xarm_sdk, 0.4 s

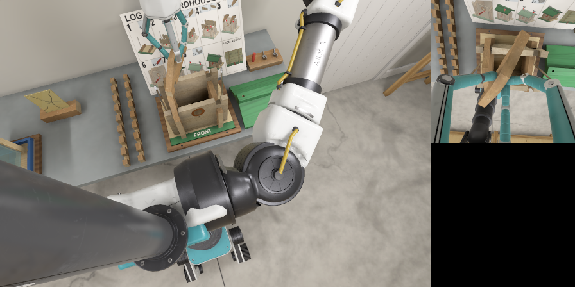R 429 -119 304, 0 1 -100, -47 -88 -1, 10, tips 0 -17 198, 4 8 196, -4 8 196. Base. Camera -38 -97 792, 35 -9 -93, -32 -95 -3
arm.set_servo_cartesian([428.8, -119.5, 304.1, -179.7, 0.2, -27.9])
arm.set_gripper_position(50)
arm.move_thumb(0.0, -17.0, 198.4)
arm.move_index(3.6, 7.8, 196.1)
arm.move_middle(-4.2, 7.8, 195.7)
base.move(0.0, 0.0, 0.0)

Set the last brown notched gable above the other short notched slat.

arm.set_servo_cartesian([402.0, -214.1, 246.2, -180.1, 0.3, -3.1])
arm.set_gripper_position(114)
arm.move_thumb(0.0, 11.2, 187.4)
arm.move_index(-19.0, -11.4, 183.0)
arm.move_middle(18.4, -10.4, 182.8)
base.move(0.0, 0.1, 0.0)
